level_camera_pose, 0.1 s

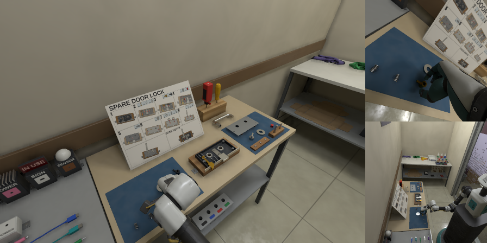R -72 626 344, 0 100 0, -46 0 89, 16, tips 15 25 124, 15 68 125, 7 44 75, -10 40 66, -22 39 59. Base. Camera 1452, -2 61 79, 100 3 0
R482656336500600500454500589016t500500500i500500500m500500500r500500500l500500500 B500500500

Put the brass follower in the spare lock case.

R482656336500600500454500589012t500505500i500496500
